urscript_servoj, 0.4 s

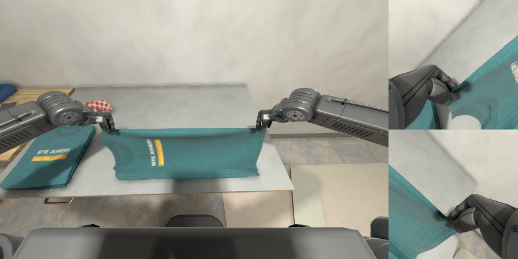R joints 97 72 -104 124 64 -65 56, 464 -273 988, -15 -1 -99, 99 3 -15, 0, tips 13 31 105, 19 44 106, 7 44 107, -11 38 102, -23 40 91. L joints 81 83 -87 122 66 -65 46, 450 338 989, -15 -1 -99, -99 -3 15, 0, tips 13 -29 105, 18 -40 105, 3 -41 107, -10 -38 103, -23 -73 92. Torso joints 749. Base. Head 0 52. Camera 128 0 1412, 61 0 -79, 0 -100 0
servoj([1.6949, 1.2645, -1.8179, 2.1627, 1.1186, -1.1429, 0.9833]) # right
rq_move(254) # right
set_thumb([0.013, 0.031, 0.105]) # right
set_index([0.019, 0.044, 0.106]) # right
set_middle([0.007, 0.044, 0.107]) # right
set_ring([-0.011, 0.038, 0.102]) # right
set_little([-0.023, 0.040, 0.091]) # right
servoj([1.4204, 1.4495, -1.5134, 2.1360, 1.1570, -1.1402, 0.8063]) # left
rq_move(255) # left
set_thumb([0.013, -0.029, 0.105]) # left
set_index([0.018, -0.040, 0.105]) # left
set_middle([0.003, -0.041, 0.107]) # left
set_ring([-0.010, -0.038, 0.103]) # left
set_little([-0.023, -0.073, 0.092]) # left
set_torso([0.749])
set_base([0.000, 0.000, 0.0000])
set_head([-0.0003, 0.9063])

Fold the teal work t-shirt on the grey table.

servoj([1.7839, 1.3586, -1.7766, 2.2906, 1.2748, -1.2926, 0.9526]) # right
rq_move(255) # right
set_thumb([0.017, 0.067, 0.085]) # right
set_index([0.015, 0.022, 0.094]) # right
set_middle([0.004, 0.032, 0.100]) # right
set_ring([-0.011, 0.039, 0.102]) # right
set_little([-0.023, 0.040, 0.092]) # right
servoj([1.4809, 1.5468, -1.4506, 2.2573, 1.3048, -1.2949, 0.7759]) # left
rq_move(253) # left
set_thumb([0.017, -0.063, 0.086]) # left
set_index([0.015, -0.022, 0.095]) # left
set_middle([0.005, -0.029, 0.100]) # left
set_ring([-0.011, -0.039, 0.103]) # left
set_little([-0.023, -0.073, 0.093]) # left
set_torso([0.748])
